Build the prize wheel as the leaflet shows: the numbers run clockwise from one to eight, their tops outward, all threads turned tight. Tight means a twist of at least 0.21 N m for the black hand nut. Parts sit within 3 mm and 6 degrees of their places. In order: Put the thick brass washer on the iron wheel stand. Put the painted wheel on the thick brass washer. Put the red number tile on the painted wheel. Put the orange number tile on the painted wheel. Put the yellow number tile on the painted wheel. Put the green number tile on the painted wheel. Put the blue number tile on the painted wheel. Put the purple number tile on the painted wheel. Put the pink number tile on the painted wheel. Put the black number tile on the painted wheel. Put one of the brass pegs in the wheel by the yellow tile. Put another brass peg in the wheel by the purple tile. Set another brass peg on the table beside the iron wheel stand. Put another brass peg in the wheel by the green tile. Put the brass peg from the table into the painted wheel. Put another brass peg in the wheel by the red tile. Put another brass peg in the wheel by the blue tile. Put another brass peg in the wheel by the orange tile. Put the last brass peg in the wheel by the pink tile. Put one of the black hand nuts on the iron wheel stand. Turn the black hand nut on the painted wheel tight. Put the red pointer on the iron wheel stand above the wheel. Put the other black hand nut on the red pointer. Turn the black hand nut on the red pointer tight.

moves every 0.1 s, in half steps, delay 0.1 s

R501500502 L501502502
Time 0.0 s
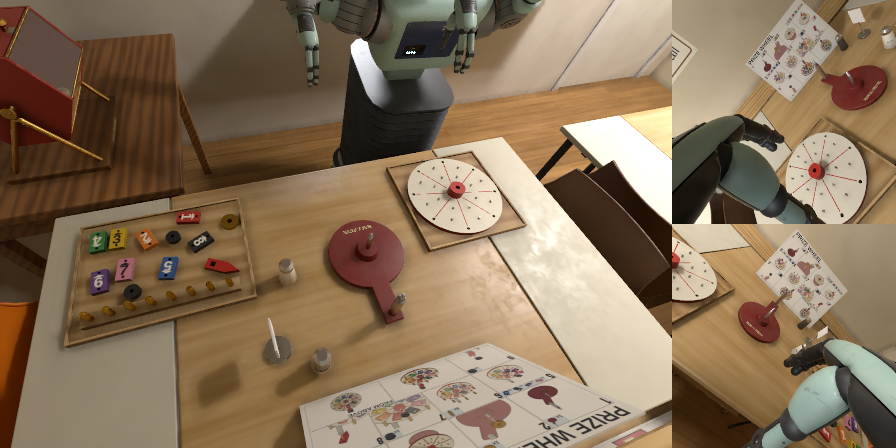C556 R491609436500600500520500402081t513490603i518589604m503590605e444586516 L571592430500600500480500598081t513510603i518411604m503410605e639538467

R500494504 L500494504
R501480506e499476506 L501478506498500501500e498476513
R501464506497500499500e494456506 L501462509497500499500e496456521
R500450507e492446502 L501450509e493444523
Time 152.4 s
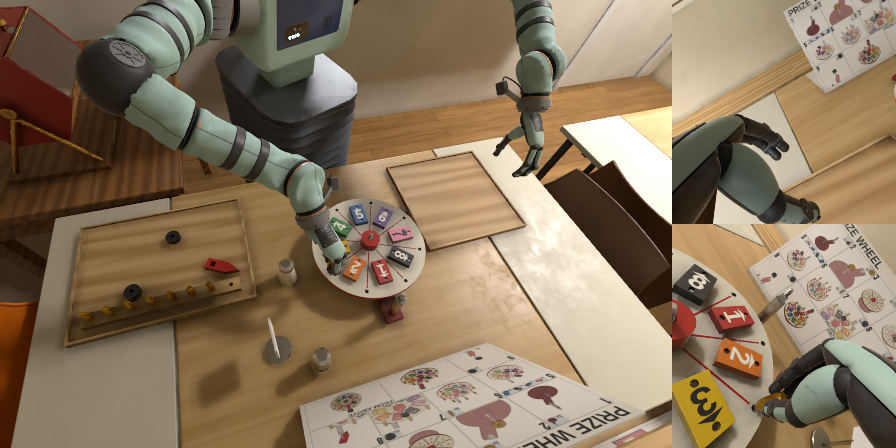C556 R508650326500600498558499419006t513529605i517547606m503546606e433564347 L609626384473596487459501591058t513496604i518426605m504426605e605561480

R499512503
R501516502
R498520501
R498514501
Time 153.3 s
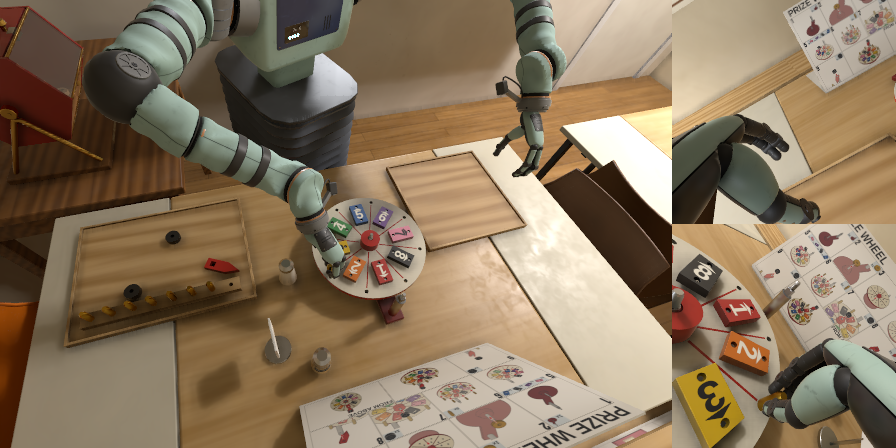C556 R508654326501600498558498419006t513529605i518547606m503547606e434567347 L609626384473596487459501591058t513496604i518426605m504426605e605561480

Rt500499500i500501500m500501500
Rt500499500i500501500m500501500
Rt500498500i500502500m500502500
Rt500498500i500503500m500503500
Rt500494500i500506500m500507500
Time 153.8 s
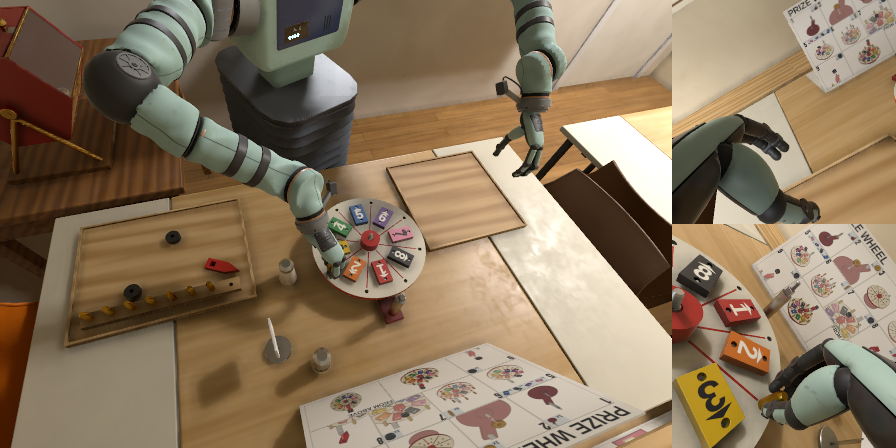C556 R508654326500600498558498419010t513527605i518549606m503549606e434567347 L609626384473596487459501591058t513496604i518426605m504426605e605561480

Rt500492499i500509499m500510499
Rt500494499
Rt500497500
Ri499502500m501502500
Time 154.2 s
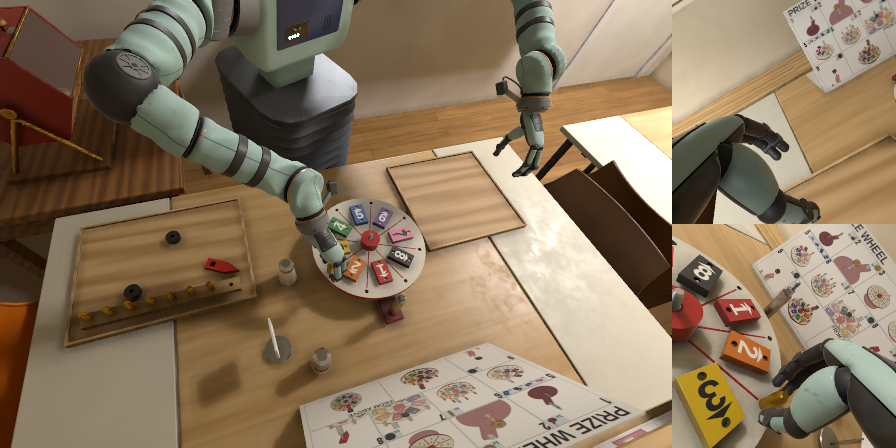C556 R508654326501600498558498419025t512520604i518558605m503558605e434567347 L609626384473596487459501591058t513496604i518426605m504426605e605561480

hold
R498498501
R498478501
R496458500
R478452499500506500500
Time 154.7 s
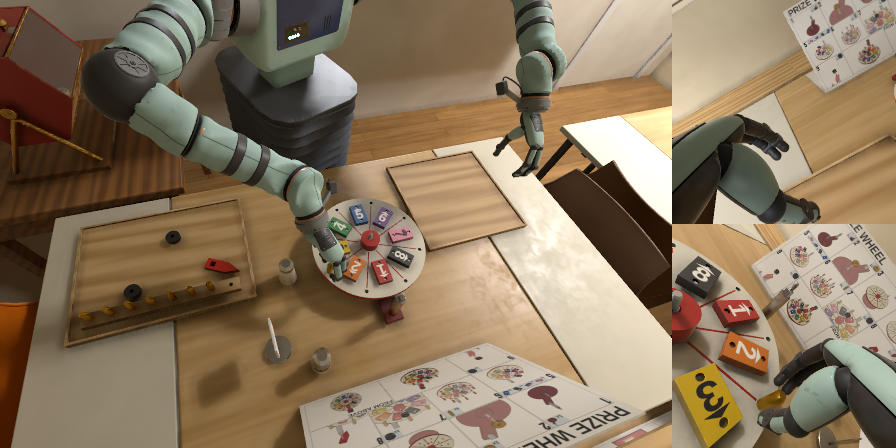C556 R508652326501600498558498419027t512519605i517559605m504559605e433566347 L609626384473596487459501591058t513496604i518426605m504426605e605561480

R456458497500512500500
R424480491500518500500
R400502486503524501500e432486519
R385516484503528501500e428494521
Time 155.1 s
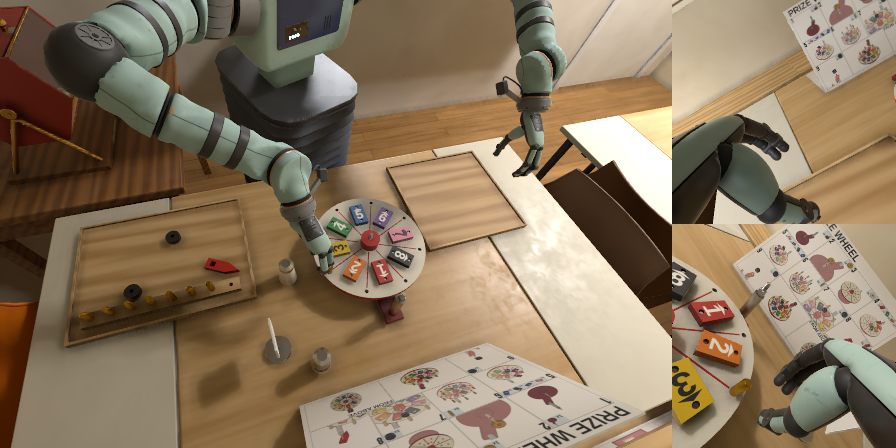C556 R498644325501600498551498414027t512520605i517559605m504559605e423560349 L609626384473596487459501591058t513496604i518426605m504426605e605561480

R380524485503530501500e430498527
R379528483501530502500e433498529
R380526485500530500500
R380526485500530500500
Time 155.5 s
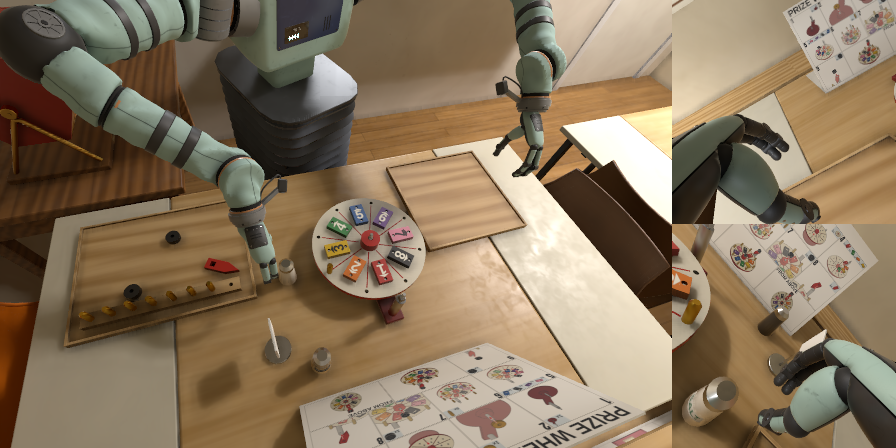C556 R472648321500600499531499405027t512520605i517559605m504559605e407559355 L609626384473596487459501591058t513496604i518426605m504426605e605561480

R386524486501530502500
R404520489501524502500
R429516492501518502500
R462510495
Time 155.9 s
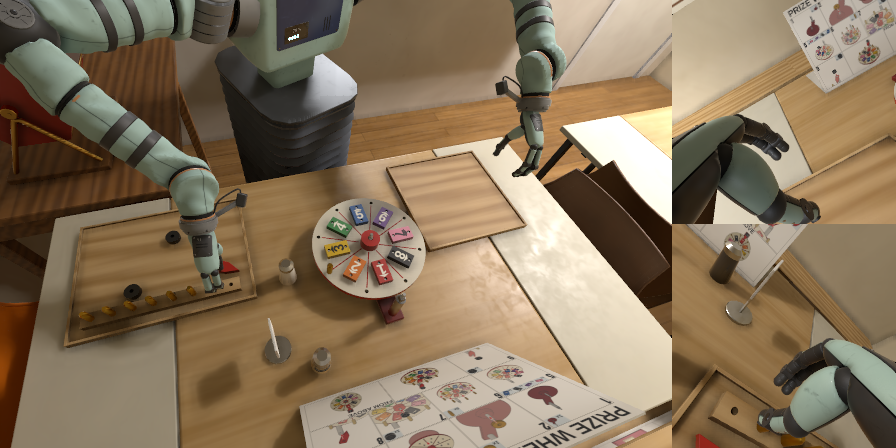C556 R448653318500600500511500401027t512520605i517559605m504559605e396558362 L609626384473596487459501591058t513496604i518426605m504426605e605561480

hold
hold
hold
hold
R499518503500508500500
